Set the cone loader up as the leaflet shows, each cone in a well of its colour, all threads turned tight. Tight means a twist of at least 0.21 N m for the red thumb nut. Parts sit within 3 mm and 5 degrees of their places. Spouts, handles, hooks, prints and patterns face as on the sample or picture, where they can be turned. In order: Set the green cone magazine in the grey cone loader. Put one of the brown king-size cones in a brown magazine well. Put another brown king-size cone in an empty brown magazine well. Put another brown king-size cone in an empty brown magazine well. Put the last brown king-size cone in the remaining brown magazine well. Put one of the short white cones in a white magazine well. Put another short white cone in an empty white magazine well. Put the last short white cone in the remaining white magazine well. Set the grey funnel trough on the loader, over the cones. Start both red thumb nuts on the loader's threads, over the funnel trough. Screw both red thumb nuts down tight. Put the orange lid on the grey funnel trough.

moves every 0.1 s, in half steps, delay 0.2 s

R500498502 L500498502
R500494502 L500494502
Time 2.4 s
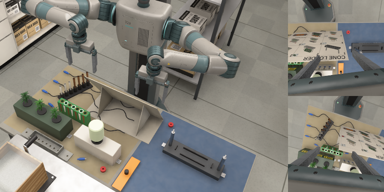C547 R441768548500600500593500464128e375713600 L528777510500600500593500464128e612723519

R500484502e502488498 L500484502e498488498
R500470502e500474498 L500470502e498472498
R501454504e500458498 L501454504e496458499
R501440504e502450498 L501440504e496448499
R501436504e502448498 L501436504e496446499
R500440502e502448498 L498438502e496446499
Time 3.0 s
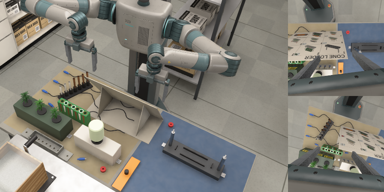C547 R441763548500600500593500464128e375706600 L528771510500600500593500464128e612717519

R498444502e502450498 L498442502e495448497
R498446502e502450498 L498444502e495450497
R500448502e500452498 L500448502e497450497
R501448504e499450496 L500448502e498450498
R501444504e499448496 L500444502e498448498
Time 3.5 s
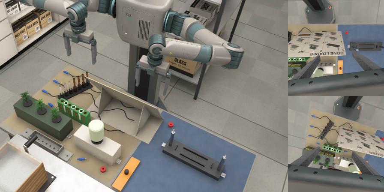C547 R441751548500600500593500464128e375695600 L528759510500600500593500464128e611706519

R500442502e502446498 L501442504e498446498
R500446502e502450498 L501444504e498448498
R500450502e502452498 L501448504e498452498
R500450502e499454496 L500450502e495454497
R500452502e499454496 L500452502e497452497
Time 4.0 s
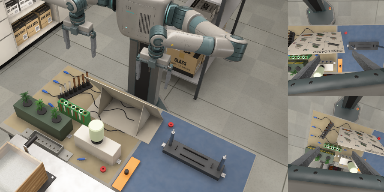C547 R441740548500600500593500464128e375684600 L528748510500600500593500464128e611695519

R501460504e497458497 L498462502e497456497
L498476502
R499488504
L500494502
L500496502
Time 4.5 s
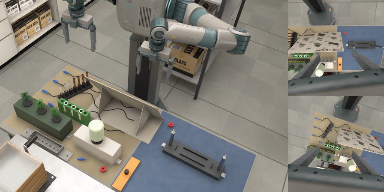C547 R441733548500600500593500464128e375677600 L528741510500600500593500464128e611687519

R500496502
hold
hold
B499499497
B494493484
B486486467
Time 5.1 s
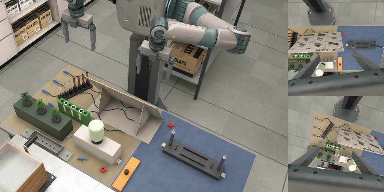C547 R441732548500600500593500464128e375677601 L528741510500600500593500464128e611687519

B480481453
B478479448
B481480453
B487486467
B494494485
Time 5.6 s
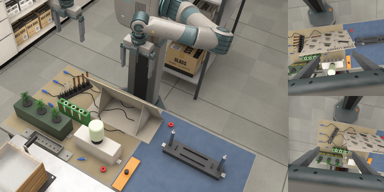C547 R421732574500600500587500451128e363677638 L501740523500600500587500450128e583687518

hold
hold
hold
hold
hold
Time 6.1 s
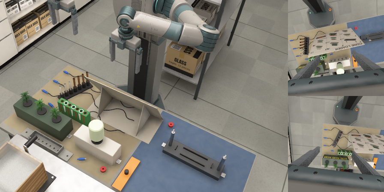C547 R418733578500600501585501447128e363677643 L496741524500600501585501447128e579687518

hold
hold
hold
hold
hold
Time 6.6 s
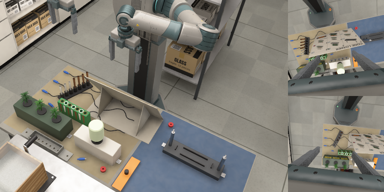C547 R417732580500600500585500447128e362677644 L495740527500600500585500447128e579687519

hold
hold
E507496
E525487
E543478
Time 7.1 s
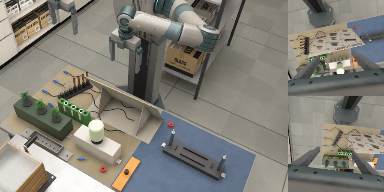C547 R417732580500600500585500447128e362677644 L495741526500600500585500447128e579687519

E546476
hold
hold
hold
hold
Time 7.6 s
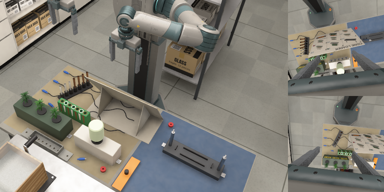C547 R417732580500600500585500447128e362677644 L495741526500600500585500447128e579687519

hold
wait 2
R491500508 L492506502500504500500
R479504517 L484514499500510500500
R458508532 L464530495500520500500
R434512547500500500462 L445544493500528500460
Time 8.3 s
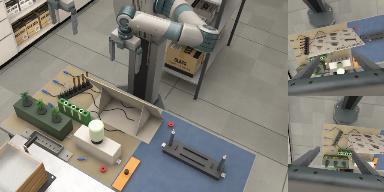C547 R416733580500600500585500447128e362677645 L495742526500600500584500445128e578687518

R413516562 L428558491500538500460
R401520571e458538601 L418568491498542500460
R394524576e462540608 L416574489498546500474
R394524576e468540609 L418578489498548500500
R401522571 L420580491500548502500
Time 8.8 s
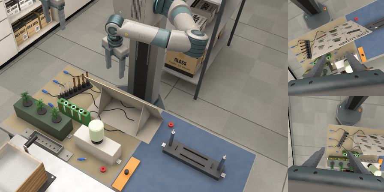C547 R399736592500600500585500447090e354684662 L480753523500600500567500426062e565694515

R411520564 L422582490500548502500
R433516549 L422584490498548502500
R454510534 L424586490498548502500e418548499
R476504520 L425586492498546502500e423544502
L427586493498546502500e419550505
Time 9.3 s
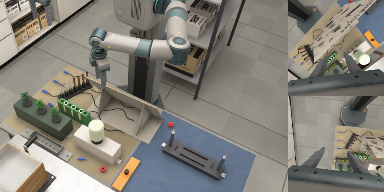C547 R382740604501600500585500447090e350691680 L464771521501600501538500408062e549704513

L428586497498546502500e424554508
L429588501498548502500e422558511
L432590506498548500500e421554515
Re501498496 L433590512498548502500
L436590516498548502500
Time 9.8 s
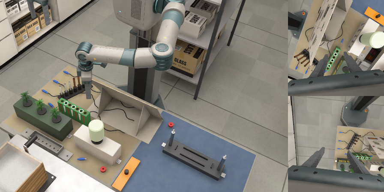C547 R380741605500600500585500447090e350692682 L448789521501600501505501400062e533714515

L437590520500548502500
L438592524500548502500
L440594525500546500500
L444590526498544500500
L452580525498540502500
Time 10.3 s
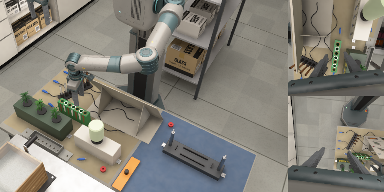C547 R380741605500600500585500447090e350691682 L435808524501600501472501404062e518725520

R504498501 L465562520498532502500
L477544515498522502500
hold
L497510505
hold
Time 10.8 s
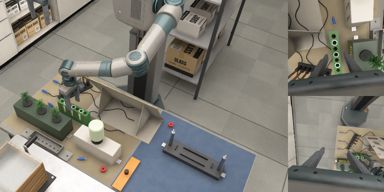C547 R380741605500600500585500447090e350691682 L427821528501600500452500412062e510733525

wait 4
R504496501 L504496501
R506496501
L504496501
R506496501 L504496501
hold
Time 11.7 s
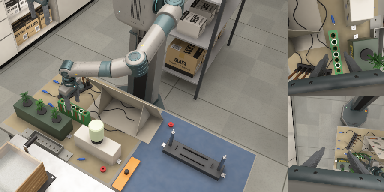C547 R380741605500600500585500447090e350691682 L427821528500600500452500412062e510734524

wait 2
L502510500
L502524500500502500500
L502542502
L502554502e488530513
L504554501
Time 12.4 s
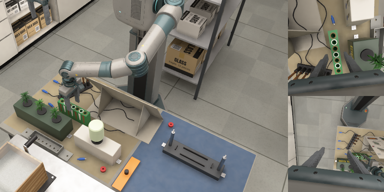C547 R380740605500600500585500447090e350691681 L427823528500600500451500413062e510735525

L502544500
L502526500
hold
L502504502
hold
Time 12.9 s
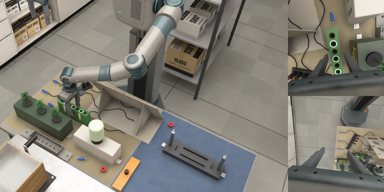C547 R380741604500600500585500447090e350691681 L427833528500600500451500413062e509740527

L502498502500500502460
L502498502500500502460
L504498501500500500460
L504498501500500500490
L504498501500500500490
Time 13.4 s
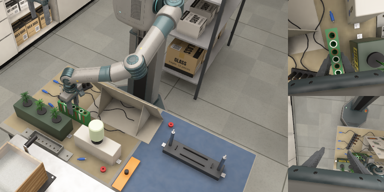C547 R380741605500600500585500447090e350691681 L427833528500600500451500413036e509740527

L502498502500500500490
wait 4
L504486499
L510470498
L530448485
L554430474
L583420460e581450456
L600418452e597446455
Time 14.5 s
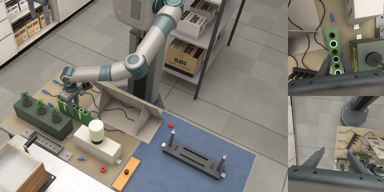C547 R380741604500600500585500447090e350691681 L429829527500600500451500413036e513737524

L613422447e605448457
L617428444e615454463
L621434443e612462470
L621438443e618464477
L625442444e619464483
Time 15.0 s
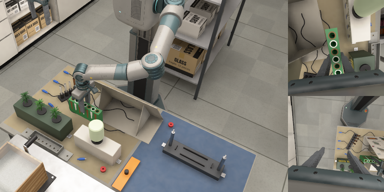C547 R380741604500600500585500447090e350691682 L450814516500600500451500413036e536726515

L627444446e620462488
L629448446e620466495
L627450446e617474501
L630452447e618474507
L630454449e613474512
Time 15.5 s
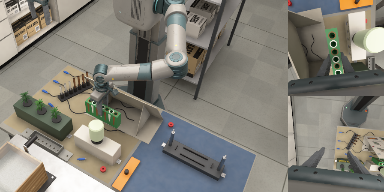C547 R380741604500600500585500447090e350691682 L475803505500600500451500413036e562719513

L633458451
L631458451
L633460453
L633460453
L633460453e600484536
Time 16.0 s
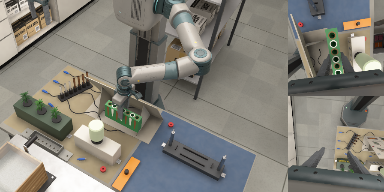C547 R381740604500600500585500447090e350692682 L501795494500600500451500413036e586715516

L633462453e590484536
L633464455e586488539
L633466455e580492540
L633468455e574496539
L635470454e568494541
